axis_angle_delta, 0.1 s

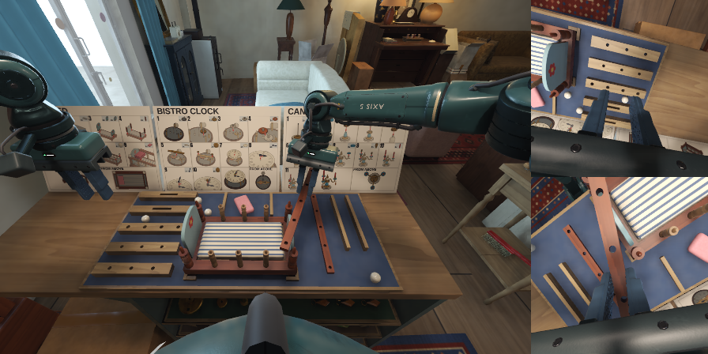R 503 -103 175, -24 9 -97, 36 93 0, 17. L 401 329 266, 0 0 -100, 0 100 0, 28. Base. Head 0 41. Camera 113 0 559, 75 0 -66, 0 -100 0

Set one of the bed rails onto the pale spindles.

right position: -0.2 1.8 0.5; rotation: 0.00 0.01 -1.00 9.3; gripper: 0.0
left position: 0.0 0.0 0.0
base: 0.0 0.0 0.0
head: -0.2 -0.1
